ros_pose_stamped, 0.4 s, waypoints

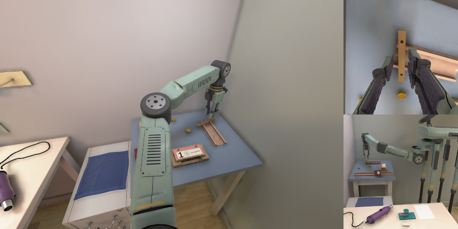R 750 -358 75, 0 0 -100, -96 -28 0, 26. Base. Camera 241 -20 499, 78 -18 -60, -23 -97 0
pose: {position: {x: 0.7500, y: -0.3581, z: 0.0754}, orientation: {x: 0.799, y: -0.602, z: 0.000, w: 0.001}}
gripper: {position: 0.0261}
base: {forward: 0.0000, left: 0.0000, turn_left: 0.000}

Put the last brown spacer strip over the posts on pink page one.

pose: {position: {x: 0.7428, y: -0.3424, z: 0.0338}, orientation: {x: 0.798, y: -0.602, z: 0.000, w: 0.001}}
base: {forward: 0.0001, left: 0.0000, turn_left: 0.000}
